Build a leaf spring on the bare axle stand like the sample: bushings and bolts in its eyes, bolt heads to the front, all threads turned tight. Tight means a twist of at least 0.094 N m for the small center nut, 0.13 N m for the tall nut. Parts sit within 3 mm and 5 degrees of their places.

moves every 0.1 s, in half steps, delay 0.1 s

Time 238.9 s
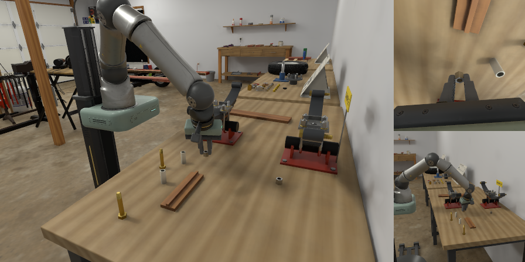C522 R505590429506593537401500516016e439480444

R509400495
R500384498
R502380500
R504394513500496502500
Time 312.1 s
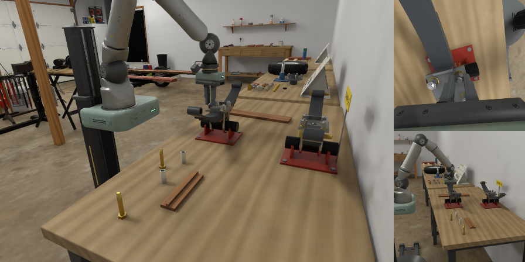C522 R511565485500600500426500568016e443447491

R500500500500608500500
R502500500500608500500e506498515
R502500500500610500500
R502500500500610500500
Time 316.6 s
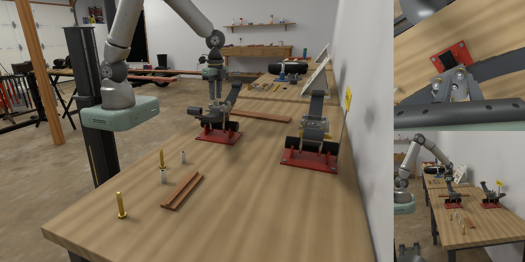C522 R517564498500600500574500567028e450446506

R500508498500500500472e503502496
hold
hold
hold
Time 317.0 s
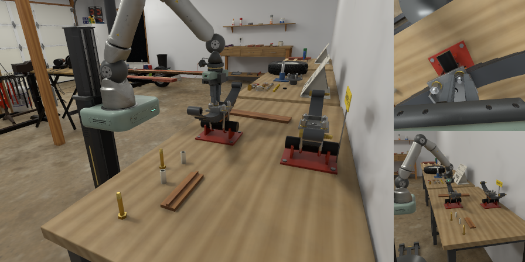C522 R517566498500600500574500567016e450447506

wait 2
R500498500500534500500
R500500500500568500500
R500500500500578500500
R500500500500578500500
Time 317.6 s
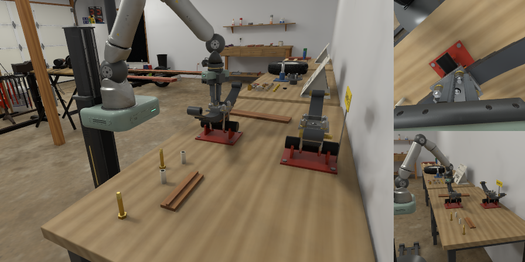C522 R517566498500600500588500547016e451447507

R500500500500580500500
R500500500500574500500
R500500500500548500500
hold
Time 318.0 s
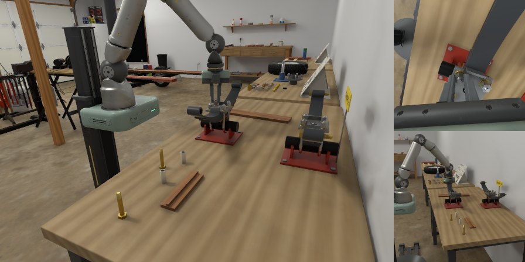C522 R517566498500600500599500487016e451447511

hold
hold
R500500500500502500512
hold
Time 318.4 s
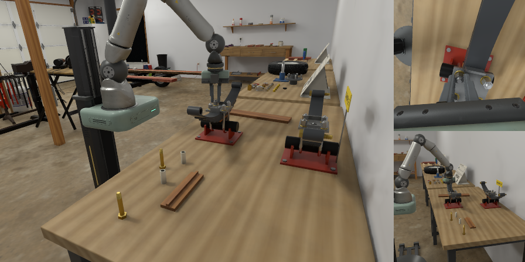C522 R517566498500600500599500484016e451447511

hold
hold
R500490500
R498474500
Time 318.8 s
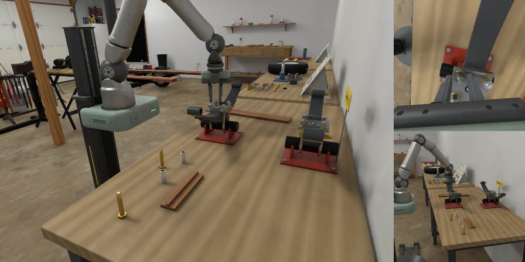C522 R517565498500600500599500483028e451446511

R502470488500492500500
R511482467500480500500
R521494444500468500500
R527498427500456500500
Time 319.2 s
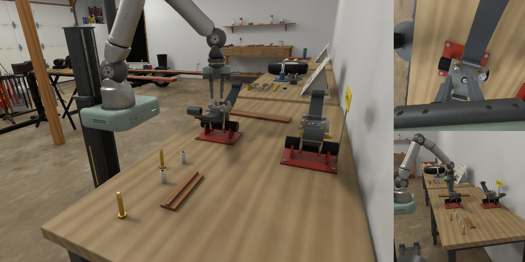C522 R519561493500600500600500493028e449446510

R525502429500456500500
R518510446500466500500
R513516468500480500500
R506526487
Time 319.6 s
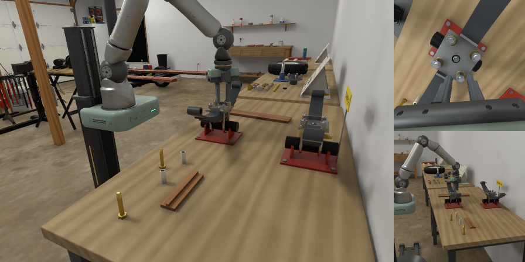C522 R523562480500600501598500522028e454449503

R502524498
hold
R498502500498500500472
hold
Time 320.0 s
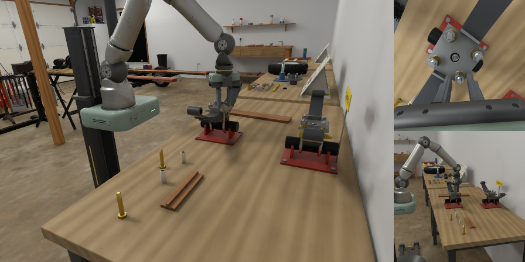C522 R524566479500600501597500523028e457451501

hold
hold
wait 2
R500500500500534500500
R500500500500568500500
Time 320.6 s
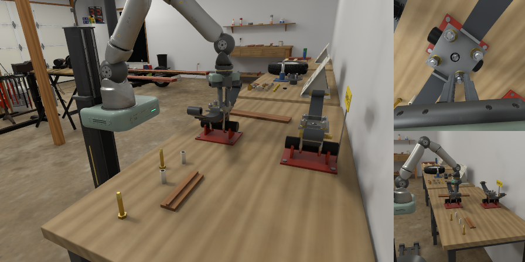C522 R524566479500600500598500520016e457451501

R500500500500580500500
R500500500500580500500
R500500500500582498500
R500500500500578498500
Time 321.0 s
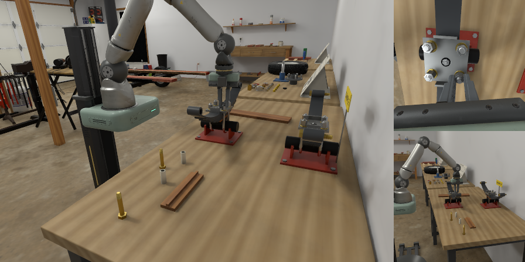C522 R524566479500600500593500463016e458451505

R500500500500550500500
hold
hold
hold
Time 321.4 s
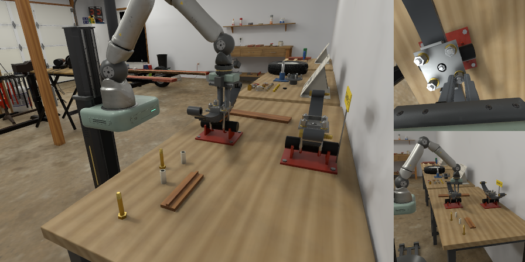C522 R524566479500600500579500438017e459451508

R500500500500502500511
hold
hold
hold
R500490500
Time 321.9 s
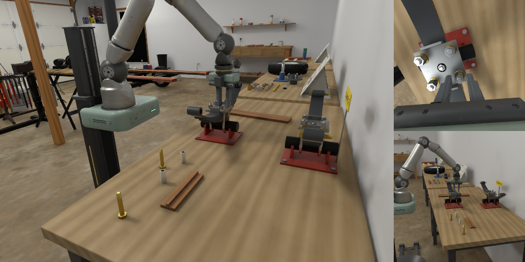C522 R524566479500600500578500438028e459451508

R498472500500498500500
R497468504500490500500
R497482508500476500500
R496496512500460500497
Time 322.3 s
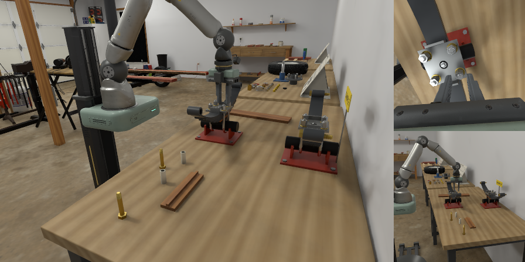C522 R523561479500600500582500442028e456449508

R494500515500446500500
R493500519500436500500
R493500521500430500500
R493500521500430500500
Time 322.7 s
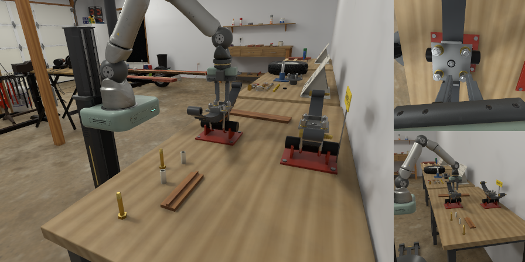C522 R522561483500600500598500482025e453448507

R495500519500430500500
R495500518500436500497
R494500515500448500500
R494510511500462500500
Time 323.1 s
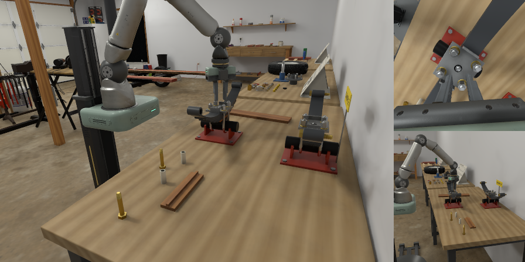C522 R521561487500600500595500531022e451447506

R499526506500480500500
R500538502500492500500
R500540500
R500528500
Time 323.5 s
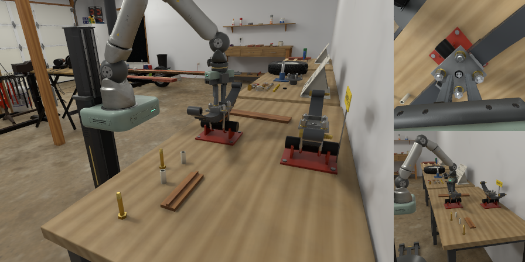C522 R520566488500600500590500545022e453448505

R500514500
R500502500500500500478
hold
hold
